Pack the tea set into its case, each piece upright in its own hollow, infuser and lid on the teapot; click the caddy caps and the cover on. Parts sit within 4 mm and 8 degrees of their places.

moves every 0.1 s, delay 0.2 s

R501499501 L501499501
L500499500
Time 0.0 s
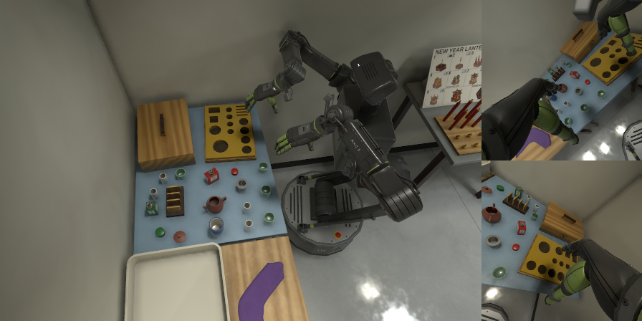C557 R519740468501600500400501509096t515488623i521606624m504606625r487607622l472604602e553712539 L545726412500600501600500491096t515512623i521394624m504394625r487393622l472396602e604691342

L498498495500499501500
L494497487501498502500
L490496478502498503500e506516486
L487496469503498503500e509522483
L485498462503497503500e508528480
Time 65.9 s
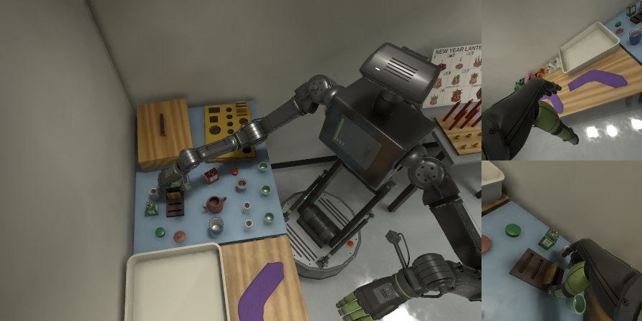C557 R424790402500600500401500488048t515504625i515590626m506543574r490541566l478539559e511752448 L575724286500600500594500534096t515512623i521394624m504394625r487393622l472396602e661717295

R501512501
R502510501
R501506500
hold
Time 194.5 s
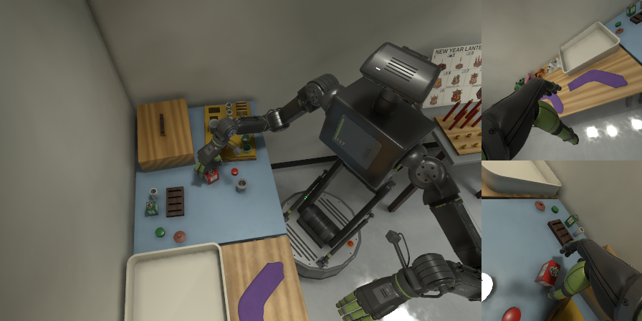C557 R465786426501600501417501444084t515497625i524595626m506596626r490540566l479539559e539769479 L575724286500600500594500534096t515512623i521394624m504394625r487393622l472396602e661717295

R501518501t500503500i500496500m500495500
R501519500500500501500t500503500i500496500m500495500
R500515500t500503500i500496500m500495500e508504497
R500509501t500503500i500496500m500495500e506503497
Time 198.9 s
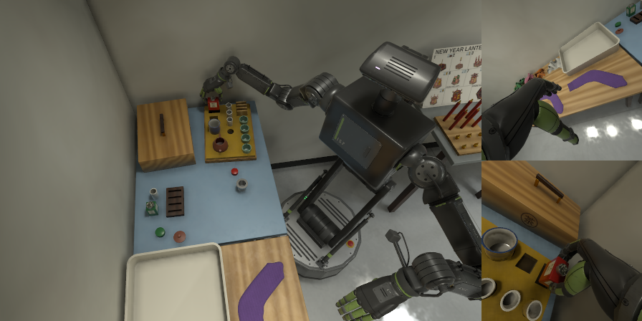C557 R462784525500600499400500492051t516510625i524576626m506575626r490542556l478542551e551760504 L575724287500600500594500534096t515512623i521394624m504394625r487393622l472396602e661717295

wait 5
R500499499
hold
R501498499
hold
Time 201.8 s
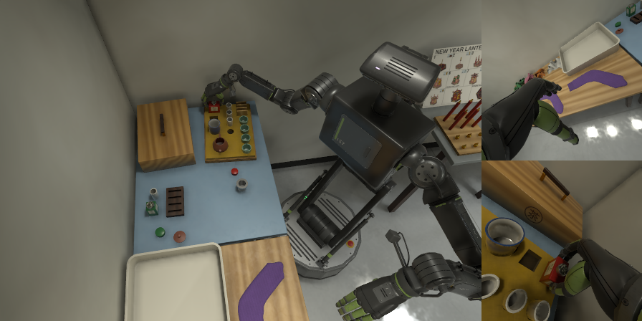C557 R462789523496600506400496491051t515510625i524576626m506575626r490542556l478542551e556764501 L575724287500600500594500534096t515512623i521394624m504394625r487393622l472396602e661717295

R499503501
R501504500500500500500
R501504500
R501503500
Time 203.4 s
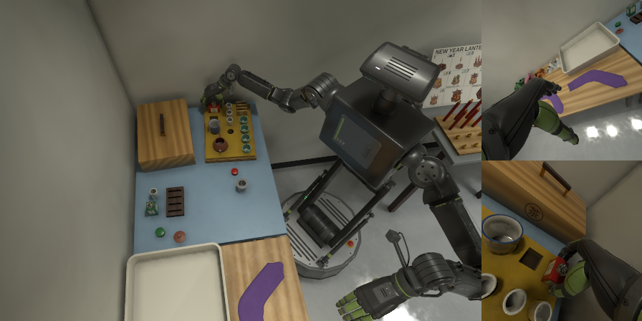C557 R462792524499600501400499491067t516503625i524585626m506585626r490542557l478541552e554763502 L575724287500600500594500534096t515512623i521394624m504394625r487393622l472396602e661717295

R504475489r500499505e499500499
R508469478500499500500r500499505l500500503
R513472461500496500500i500500499r500500502
R517481447500493500500r500500502l500500502
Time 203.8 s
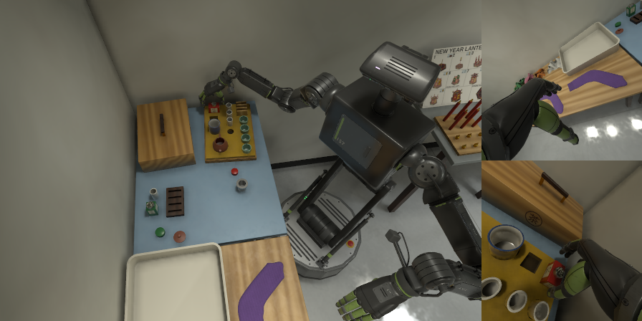C557 R463785521498600501400499491078t515500625i524593626m506593625r490540564l479539557e553762502 L575723287500600500594500534096t515512623i521394624m504394625r487393622l472396602e661717295

R519489441500492499500
R520494439499490499500
R520497439499489499500
R519499440499488499500
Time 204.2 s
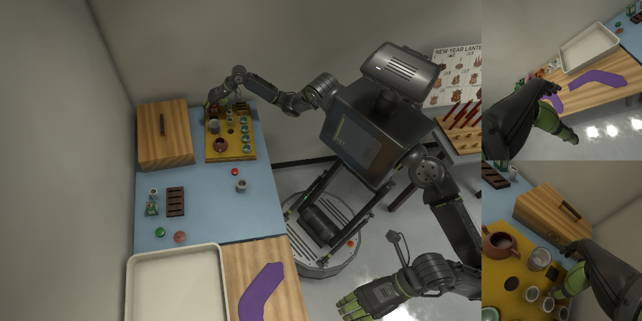C557 R470777499498600502402499481078t515500625i524593625m506593625r490540566l478539559e558766499 L575724287500600500594500534096t515512623i521394624m504394625r487393622l472396602e661717295

R519500440499487499500
R519500441499487499500
R518500441499488500500e501509484
R518500441499488500500e499509482
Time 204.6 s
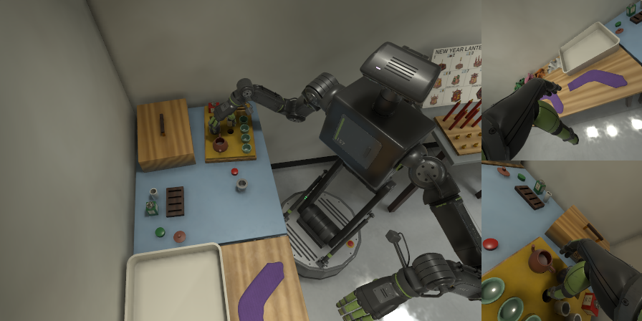C557 R479777473499600501407500464078t515500625i524593625m506593625r490540566l478539559e562770494 L575724287500600500594500534096t515512623i521394624m504394625r487393622l472396602e661717295

R519501440499488499500e497507483
R519502441499488499500e496506482
R519505441499489499500
R519507442499490500500
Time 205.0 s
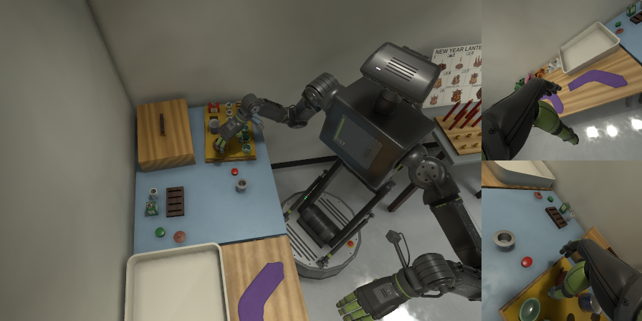C557 R488777447500600501415500448078t515500625i524593625m506593625r490540566l478539559e562773487 L575724286500600500594500534096t515512623i521394624m504394625r487393622l472396602e661717295

R517512446499492500500
R515518453499494500500
R512522465
R508523478e507500502
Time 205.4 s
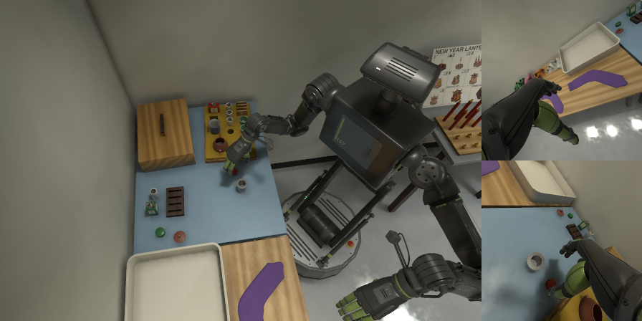C557 R495782423500600500422500437078t515500625i524593625m506593625r490540566l478539559e561776478 L575724286500600500594500534096t515512623i521394624m504394625r487393622l472396602e661717295

R504519490e503498510
R501513498e504499506
R500506501
hold
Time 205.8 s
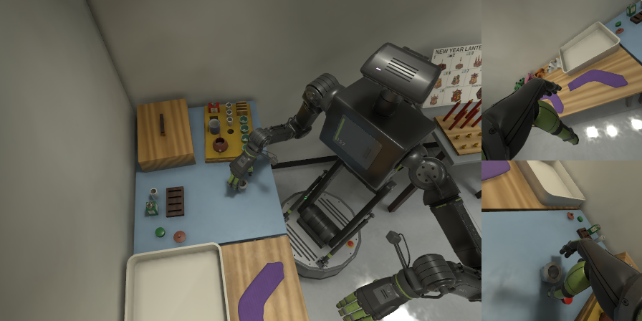C557 R499791414500600500423500436078t515500625i524593625m506593625r490540566l478539559e564777476 L575724286500600500594500534096t515512623i521394624m504394625r487393622l472396602e661717295

hold
hold
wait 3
R500500502
hold
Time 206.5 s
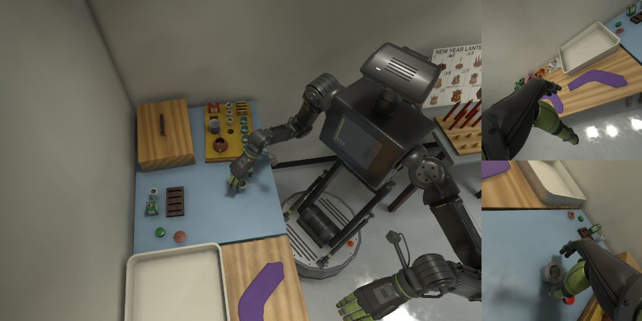C557 R498792414500600500423500436078t515500625i524593625m506593625r490540566l478539559e565777477 L575724286500600500594500534096t515512623i521394624m504394625r487393622l472396602e661717295

hold
R500499502
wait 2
R500506501t500504499i500493500m500495500
R500512501t500504499
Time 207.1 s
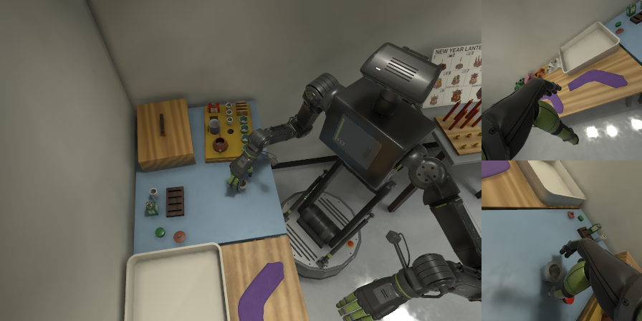C557 R498792414500600500423500436078t515500625i524593625m506593625r490540566l478539559e565777477 L575724286500600500594500534096t515512623i521394624m504394625r487393622l472396602e661717295

R500513501t500505500i500493500m500495500
R500510501t500507500i500494500m500495500
R501505501i500494500m500495500
R501501501500500500500t500505500i500494500m500495500
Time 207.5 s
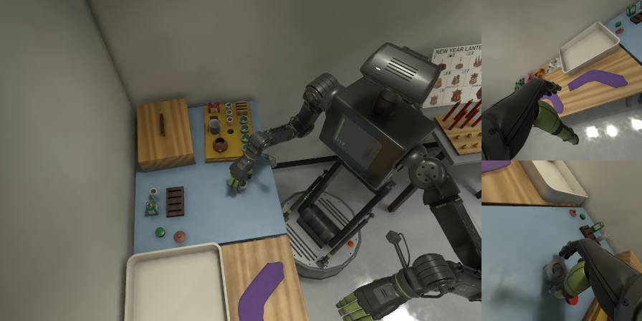C557 R498797414500600500423500436067t515505624i524586625m506588625r490540566l478539559e567777478 L575724286500600500594500534096t515512623i521394624m504394625r487393622l472396602e661717295

Rt500505500i500495500m500495500
Rt500505500i500495500m500495500
Rt500505500i500495500m500495500
Rt500504500i500496500m500495500
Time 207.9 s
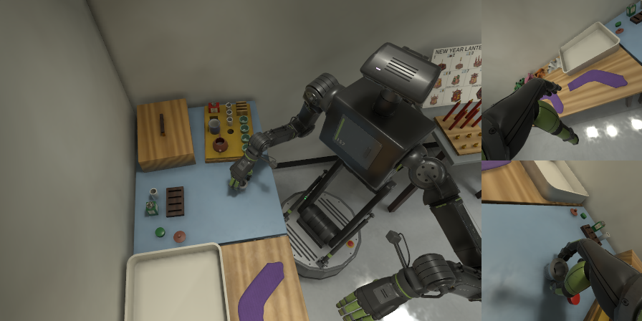C557 R499798414500600500423500436053t515512624i524578625m506581625r490540566l478539559e568777478 L575724286500600500594500534096t515512623i521394624m504394625r487393622l472396602e661717295

Rt500499500i500499500m500495500
Ri500501500m500495500
Rm500495500
Rt500501500i499500500m501500500
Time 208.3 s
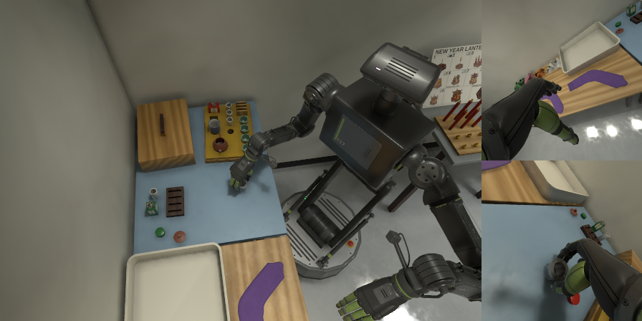C557 R499798414500600500423500436047t515514624i524576625m506575625r490540566l478539559e568777478 L575724286500600500594500534096t515512623i521394624m504394625r487393622l472396602e661717295

Rt500508500i500497500m500499500r500500499
Rt501514499i499494500m500497499r500500497l501500497
Rt501516498i500493499m500494498
R500498501t501514498m500493498r500500497
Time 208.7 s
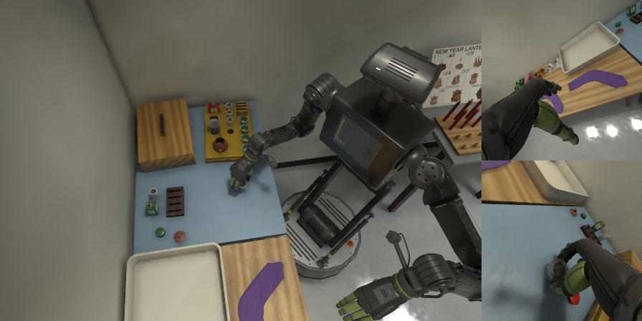C557 R499798414500600500423500436045t515515624i524575625m506574625r490540566l478539559e568777478 L575724286500600500594500534096t515512623i521394624m504394625r487393622l472396602e661717295

R499493501t501515498i499491499m500491498r500500497l501500498
R499485501l501500498
R498471504r500500497l500500498
R496460510r500500497l500500498
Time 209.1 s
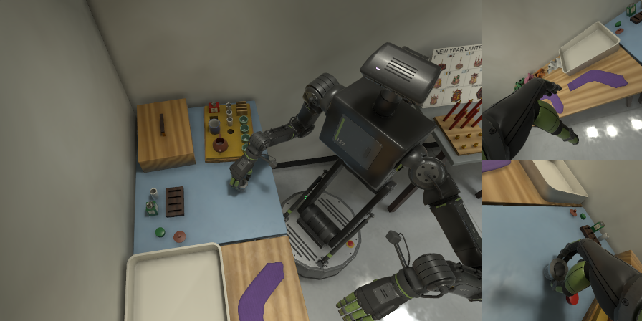C557 R498796414500600500423500436043t515516624i524575625m506573625r491540562l479539556e567777478 L575724286500600500594500534096t515512623i521394624m504394625r487393622l472396602e661717295

R489456524500501499500
R483458538500504499500r499501497l500501498
R478469549500507500500
R475482555500508500500e491491518
